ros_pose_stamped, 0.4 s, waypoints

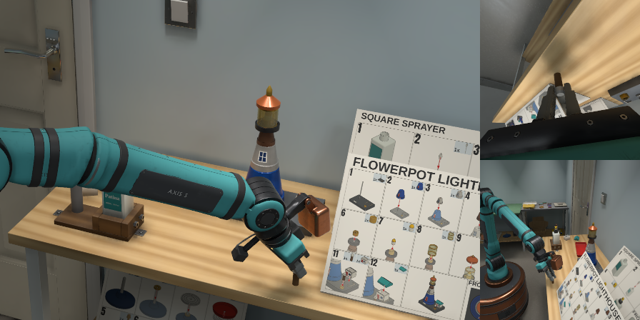R 667 -349 61, 46 -19 -87, 38 92 0, 17. Camera -545 -969 1069, 73 47 -49, 56 -82 5
pose: {position: {x: 0.6675, y: -0.3486, z: 0.0607}, orientation: {x: 0.188, y: 0.947, z: -0.050, w: 0.255}}
gripper: {position: 0.0167}

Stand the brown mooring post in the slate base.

pose: {position: {x: 0.7936, y: -0.2600, z: 0.1084}, orientation: {x: 0.193, y: 0.947, z: -0.053, w: 0.253}}
gripper: {position: 0.0000}
